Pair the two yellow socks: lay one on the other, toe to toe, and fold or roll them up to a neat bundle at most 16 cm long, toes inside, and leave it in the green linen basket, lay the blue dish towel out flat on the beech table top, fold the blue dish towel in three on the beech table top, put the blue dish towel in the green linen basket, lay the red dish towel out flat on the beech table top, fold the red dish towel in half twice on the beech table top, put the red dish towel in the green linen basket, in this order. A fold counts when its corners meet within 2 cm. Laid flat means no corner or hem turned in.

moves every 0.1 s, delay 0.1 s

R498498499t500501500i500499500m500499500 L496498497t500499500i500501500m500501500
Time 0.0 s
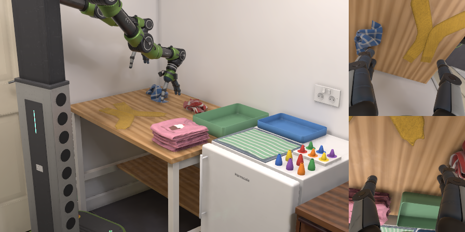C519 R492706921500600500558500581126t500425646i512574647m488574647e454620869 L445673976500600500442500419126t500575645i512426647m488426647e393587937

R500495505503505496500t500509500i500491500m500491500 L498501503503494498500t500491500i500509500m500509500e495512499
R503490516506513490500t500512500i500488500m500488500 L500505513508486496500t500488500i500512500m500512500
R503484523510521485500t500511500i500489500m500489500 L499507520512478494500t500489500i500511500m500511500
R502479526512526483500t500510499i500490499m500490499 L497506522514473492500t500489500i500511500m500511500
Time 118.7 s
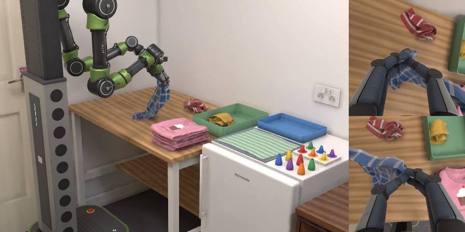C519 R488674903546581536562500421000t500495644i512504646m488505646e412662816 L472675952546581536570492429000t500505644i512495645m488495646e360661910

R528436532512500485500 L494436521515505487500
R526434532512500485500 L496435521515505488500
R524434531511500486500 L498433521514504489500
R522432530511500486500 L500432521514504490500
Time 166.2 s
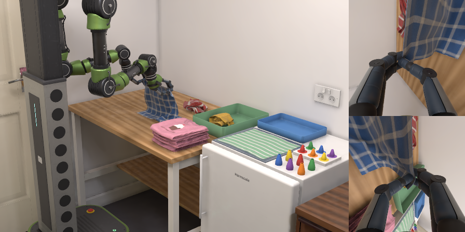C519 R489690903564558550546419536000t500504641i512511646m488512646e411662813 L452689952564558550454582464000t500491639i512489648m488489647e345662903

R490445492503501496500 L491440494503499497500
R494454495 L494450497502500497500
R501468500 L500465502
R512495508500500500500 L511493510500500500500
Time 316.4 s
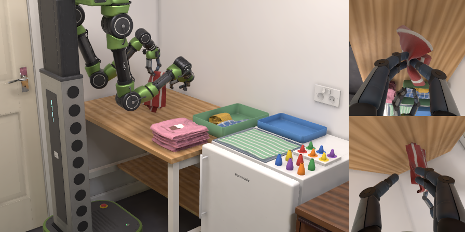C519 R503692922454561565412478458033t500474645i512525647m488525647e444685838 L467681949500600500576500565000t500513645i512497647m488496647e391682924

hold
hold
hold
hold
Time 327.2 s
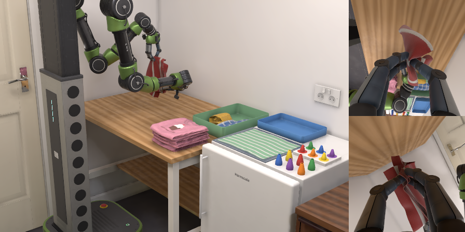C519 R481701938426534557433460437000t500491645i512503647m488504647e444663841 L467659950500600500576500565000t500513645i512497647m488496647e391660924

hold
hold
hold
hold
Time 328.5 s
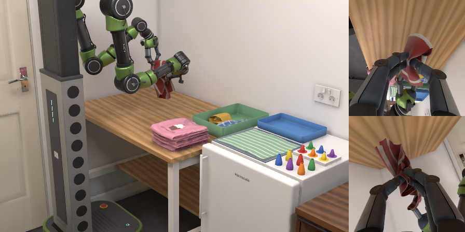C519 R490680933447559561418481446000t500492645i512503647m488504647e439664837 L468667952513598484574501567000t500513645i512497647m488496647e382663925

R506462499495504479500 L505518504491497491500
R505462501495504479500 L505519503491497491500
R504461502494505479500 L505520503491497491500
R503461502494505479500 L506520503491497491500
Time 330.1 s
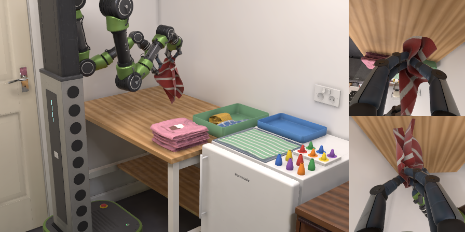C519 R495656934488583555412517455000t500492645i512503647m488503647e440663842 L473680955532588465570502571000t500513645i512497647m488497646e373664923

L493488509t500512500i500479499m500479500
R499499499500500500500 L492489512499500500500t500516501i500477500m500477501
R499497499 L489492517496500498500t500517502i500478500m500479501
R499493500 L484495527490501495500t500508501i500490500m500491500
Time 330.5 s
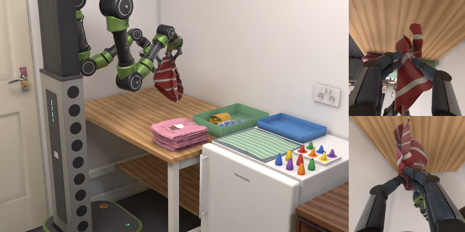C519 R495656934488583554412516456000t500492645i512503647m488503647e441663843 L471676958533588464570503571033t500526645i512476647m488476646e373664924

R499489500 L479499537485501492500t500502500i500498500m500498500
R499487500 L476505542481500490500t500499500
R499487500 L477511543479500488500
R499490499 L481519536479499487500
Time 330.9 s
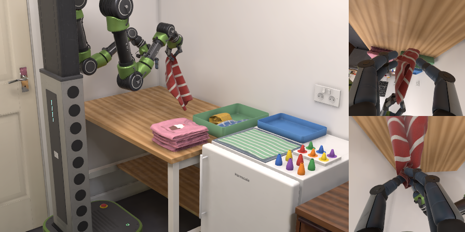C519 R495652934488583554412516456000t500492645i512503647m488503647e442663845 L464677970540576449571509570037t500528645i512474646m488474646e373664928

R499492499 L486527527479499486500
R499494498 L491536517479499485500
L496538510480498486500
L498528505486498490500
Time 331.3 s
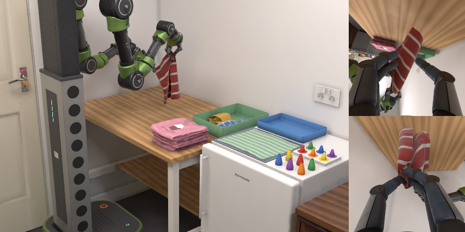C519 R495650934488583554412516456000t500492645i512503647m488503647e443663845 L461687977551554433573514567036t500527645i512474646m488474646e372663931

L500515502
hold
hold
R499499499
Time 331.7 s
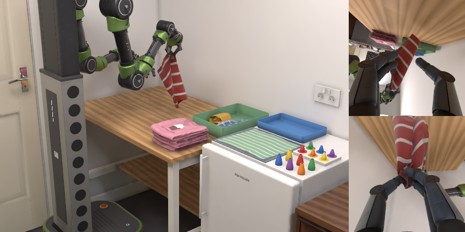C519 R495650934488583554412516456000t500492645i512503647m488503647e443663846 L461691978554547431572515567036t500527645i512474646m488474646e372663932

hold
hold
hold
hold
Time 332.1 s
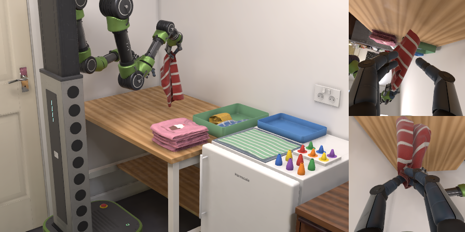C519 R495650934488583554412516456000t500492645i512503647m488503647e443663846 L461691978554547431572515567036t500527645i512474646m488474646e372663932

hold
hold
hold
hold
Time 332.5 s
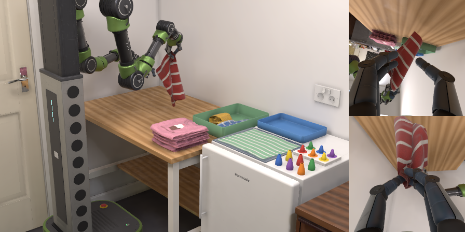C519 R495650934488583554412516456000t500492645i512503647m488503647e443663846 L461691978554548431572515567036t500527645i512474646m488474646e372663932

hold
hold
hold
hold
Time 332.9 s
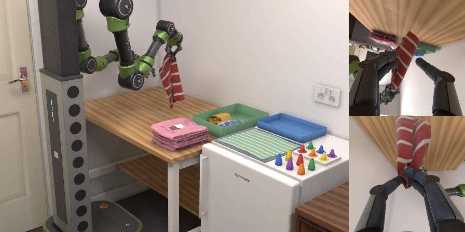C519 R495650934488583554412516456000t500492645i512503647m488503647e443663846 L461691978554548431572515567036t500527645i512474646m488474646e372663932

hold
hold
hold
hold
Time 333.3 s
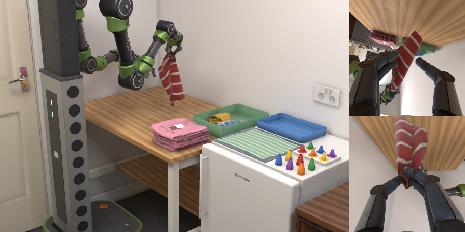C519 R495650934488583554412516456000t500492645i512503647m488503647e443663846 L461691978554548431572515567036t500527645i512474646m488474646e372663932

hold
hold
hold
hold
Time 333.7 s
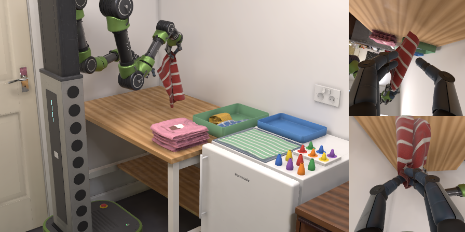C519 R495650934488583554412516456000t500492645i512503647m488503647e443663846 L461691978554548431572515567036t500527645i512474646m488474646e372663932

hold
hold
hold
hold
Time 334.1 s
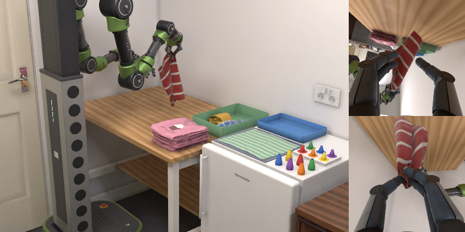C519 R495650934488583554412516456000t500492645i512503647m488503647e443663846 L461691978554548431572515567036t500527645i512474646m488474646e372663932

hold
hold
hold
hold
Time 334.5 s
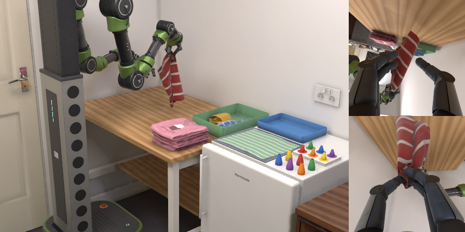C519 R495650934488583554412516456000t500492645i512503647m488503647e443663846 L461691978554548431572515567036t500527645i512474646m488474646e372663932

hold
hold
hold
hold
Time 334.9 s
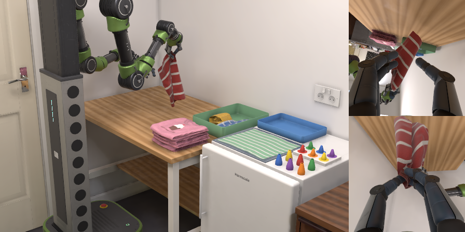C519 R495650934488583554412516456000t500492645i512503647m488503647e443663846 L461691978554548431572515567036t500527645i512474646m488474646e372663932

hold
hold
hold
hold
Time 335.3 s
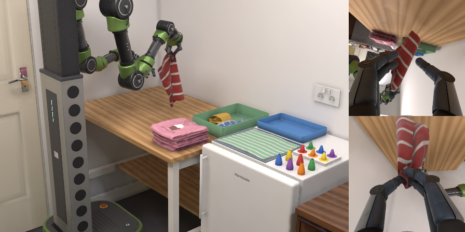C519 R495650934488583554412516456000t500492645i512503647m488503647e443663846 L461691978554548431572515567036t500527645i512474646m488474646e372663932

hold
hold
hold
hold
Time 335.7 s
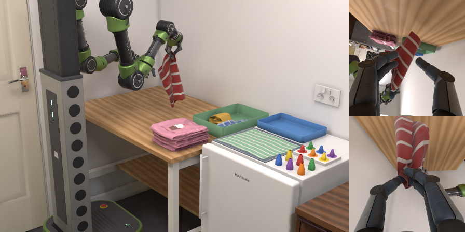C519 R495650934488583554412516456000t500492645i512503647m488503647e443663846 L461691978554548431572515567036t500527645i512474646m488474646e372663932

hold
hold
hold
hold
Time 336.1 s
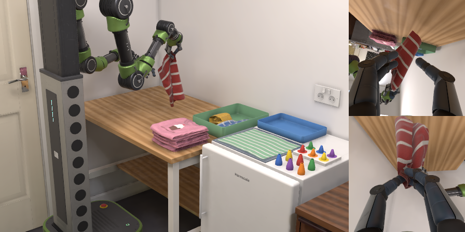C519 R495650934488583554412516456000t500492645i512503647m488503647e443663846 L461691978554548431572515567036t500527645i512474646m488474646e372663932

hold
hold
hold
hold
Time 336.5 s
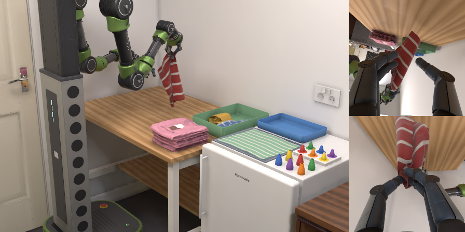C519 R495650934488583554412516456000t500492645i512503647m488503647e443663846 L461691978554548431572515567036t500527645i512474646m488474646e372663932

hold
hold
hold
hold
hold
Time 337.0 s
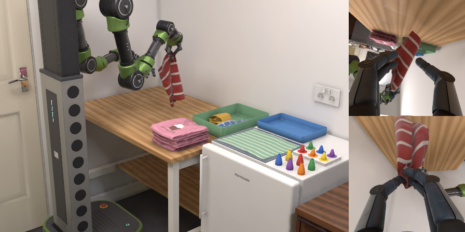C519 R495650934488583554412516456000t500492645i512503647m488503647e443663846 L461691978554548431572515567036t500527645i512474646m488474646e372663932

hold
hold
hold
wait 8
L502488490503502501500t500502500i500498500m500498500
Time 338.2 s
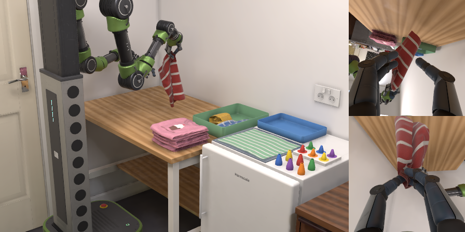C519 R495650934488583554412516456000t500492645i512503647m488503647e443663846 L461691978554548431572515567036t500527645i512474646m488474646e372663932

L505476481507503502500
L508466474510503502500
L509462471510503503500
L509460470510503503500
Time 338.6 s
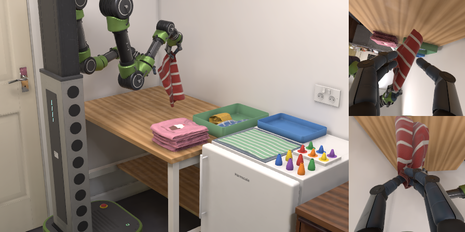C519 R495650934488583554412516456000t500492645i512503647m488503647e443663846 L463684973551554433574512566040t500529645i512472647m488472646e371664929

L509460470510503503500
L509460470511503503500
L509462472510503503500
L506472479507502502500
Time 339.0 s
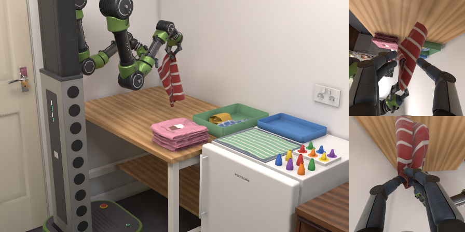C519 R495650934488583554412516456000t500492645i512503647m488503647e443663846 L466672964547563438576507565040t500529645i512472647m488472646e371664927

hold
L501493495
hold
hold
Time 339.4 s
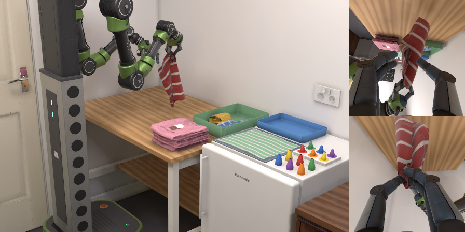C519 R495650934488583554412516456000t500492645i512503647m488503647e443663846 L467666960545567441576505564040t500529645i512472647m488472646e372664927

L499499499
L503503494
L509508486
L516514478
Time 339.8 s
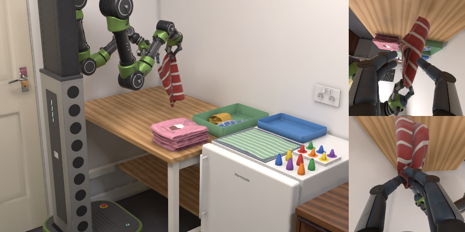C519 R495650934488583554412516456000t500492645i512503647m488503647e443663846 L469667959545567441576505564040t500529645i512472647m488472646e372664926

L519517473
L521518472501500500500
L521518472
L517515476
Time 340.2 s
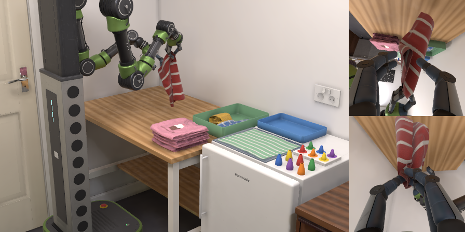C519 R495650934488583554412516456000t500492645i512503647m488503647e443663846 L475673950545567441577505564040t500529645i512472647m488472646e371664924

L511510484
hold
hold
hold
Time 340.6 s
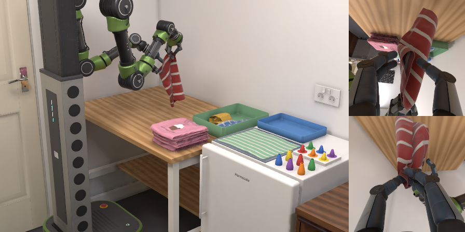C519 R495650934488583554412516456000t500492645i512503647m488503647e443663846 L478676946545567441577505564040t500529645i512472647m488472646e371664923

hold
Lt500495500i500505500m500505500
hold
hold
Lt500495500i500505500m500505500
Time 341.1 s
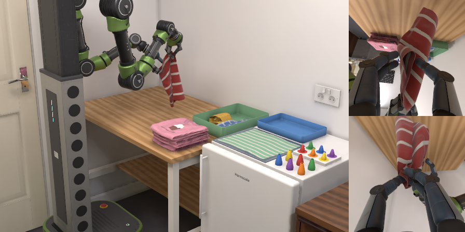C519 R495650934488583554412516456000t500492645i512503647m488503647e443663846 L478676946545567441576505564031t500525645i512477646m488476646e371664923

Lt500495500i500505500m500505500
Li500505500
Lt500495500i500505500m500505500
Lt500495500i500505500m500505500
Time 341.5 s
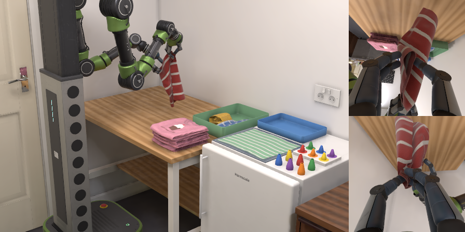C519 R495650934488583554412516456000t500492645i512503647m488503647e443663846 L478676946545567441576505564020t500519645i512482647m488482646e371664923

Li500505500m500505500
Lt500495500i500505500m500505500
Lt500495500i500505500m500505500
Li500505500m500505500
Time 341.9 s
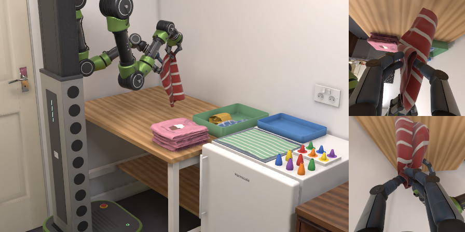C519 R495650934488583554412516456000t500492645i512503647m488503647e443663846 L478676946545567441576505564010t500514645i512487647m488487647e371664923

Lt500495500i500505500m500505500
Lt500495500i500505500m500505500
Lt500495500i500505500m500505500
Lt500495500i500505500m500505500
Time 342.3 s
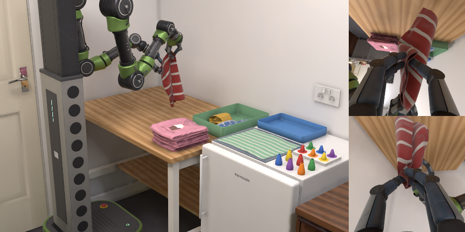C519 R495650934488583554412516456000t500492645i512503647m488503647e443663846 L478676946545567441576505564001t500509646i512492647m488491647e371664923

Lt500495500i500506500m500506500
Lt500498499i500507499m500507499
Li500508499m500508499
Lt500484492i500513494m500512494
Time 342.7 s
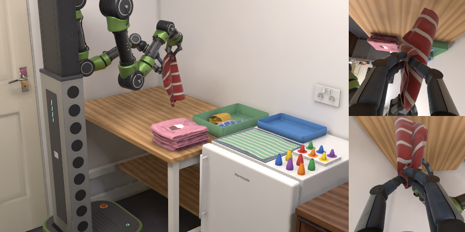C519 R495650934488583554412516456000t500492645i512503647m488503647e443663846 L478676946545567441576505564000t500511647i512494648m488494648e371664923

Lt500472484i500521488m500520488
Lt500463476i500528482m500527483
hold
Lt500467478i500527483
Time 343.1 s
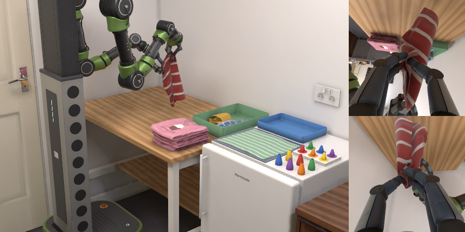C519 R495650934488583554412516456000t500492645i512503647m488503647e443663846 L478676946545567441576505564000t500507645i512495648m488496647e371664923

hold
Lm500525485
hold
hold
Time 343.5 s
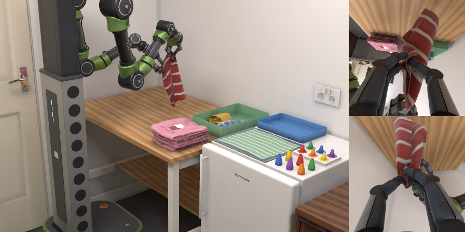C519 R495650934488583554412516456000t500492645i512503647m488503647e443663846 L478676946545567441577505564000t500507645i512494647m488496647e371664923

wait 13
R491504494497499497500 L489494500507500502500
R483509489494498495500 L478489501514499505500
R476512485491497493500 L470484501520499506500
R473513483491497492500 L467482501522499507500
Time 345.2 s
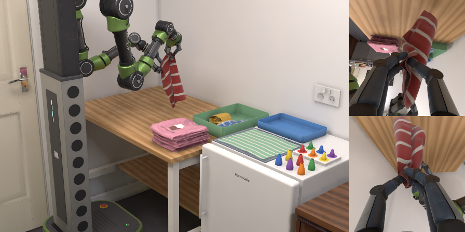C519 R491652931490586550413517453000t500492645i512503647m488503647e440663843 L473673947543575450576500565000t500507645i512494647m488496647e368665921

R472514482490496492500 L466482501522499507500
R473515482490496492500 L466482501523499507500
R473515483490496492500 L467483501523499508500
R473515483490496492500 L467483501523499508500
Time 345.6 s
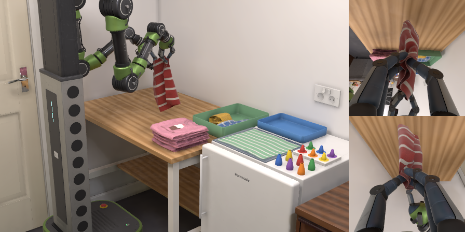C519 R484657926496591541416519449000t500492645i512503647m488503647e435664837 L464669948538587468576491565000t500507645i512494647m488496647e363665918

R473515483490496492500 L467483501523499508500
R474514483490497492500 L468484501521499507500
R481510487 L476488501515499505500i500528484
R489505492496499497500
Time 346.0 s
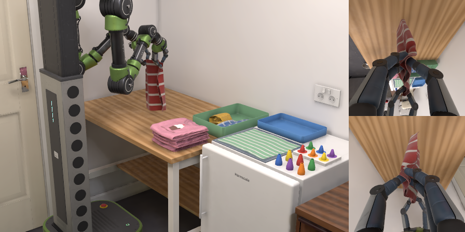C519 R476662921503595531420521443000t500492645i512503647m488503647e430665831 L453664949531595491576481562000t500506645i512494647m488496647e358665916

hold
hold
hold
L499499499
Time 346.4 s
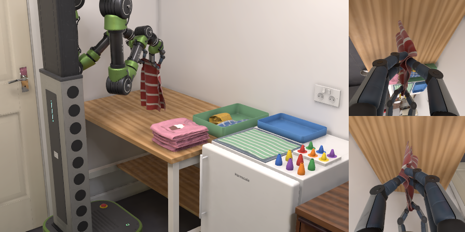C519 R474663920504596529421521442000t500492645i512503647m488503647e430665830 L451663949529596496576480562000t500506645i512494647m488496647e357665916

hold
hold
hold
hold
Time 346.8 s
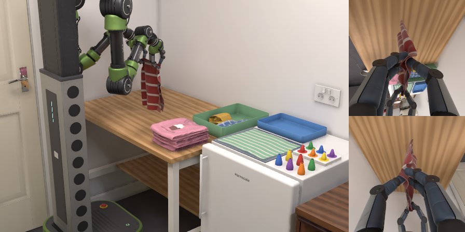C519 R474663920504596529421521442000t500492645i512503647m488503647e430665830 L451663949529596496576480562000t500506645i512494647m488496647e357665916

hold
hold
hold
hold
